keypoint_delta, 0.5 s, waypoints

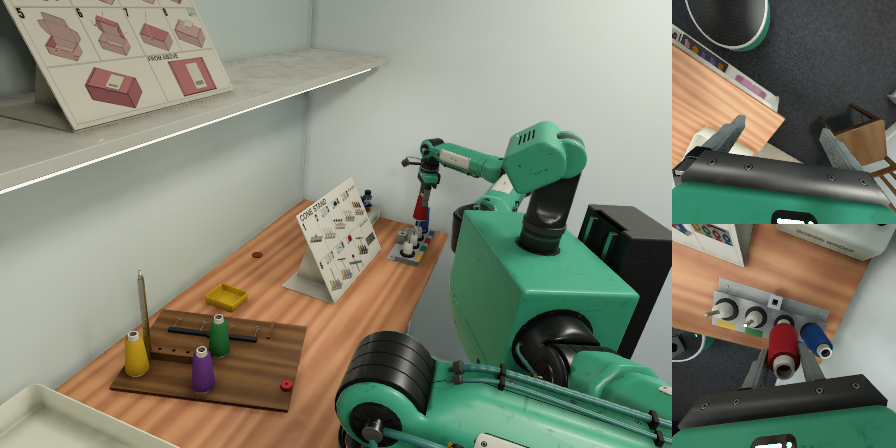R 391 698 1708, -1 100 1, -7 -1 100, 42. L 65 495 297, 0 100 0, 6 0 -100, 110. Base. Camera 881, 4 43 90, 100 -8 0

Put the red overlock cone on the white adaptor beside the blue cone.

R501546501500500505500500495 L500500500 B500500500
